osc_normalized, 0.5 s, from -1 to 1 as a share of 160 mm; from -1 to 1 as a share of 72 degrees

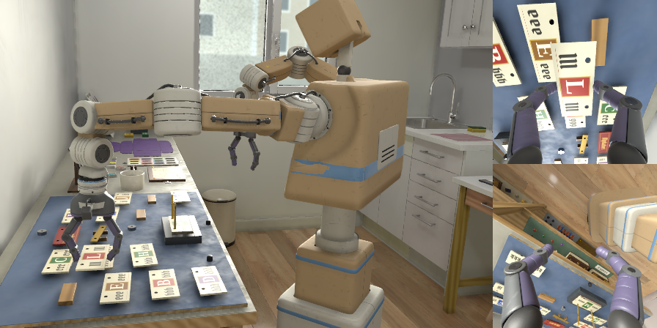R 401 -111 151, 0 0 -100, -99 17 0, 68, tips 0 -42 146, 0 42 146. L 354 593 76, 1 1 -100, 74 67 2, 54, tips 0 36 146, 0 -34 146. Base. Camera -428 1253 518, 50 -84 -22, -85 -52 3

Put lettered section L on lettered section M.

[0.003, 0.000, -0.001, 0.000, 0.000, 0.000, -0.08, 0.000, 0.000, 0.000, 0.000, 0.000, 0.000, 0.034, -0.686, 0.161, -0.004, 0.002, 0.006, 0.38, 0.000, 0.000, 0.000, 0.000, 0.000, 0.000, 0.000, 0.000, 0.000]
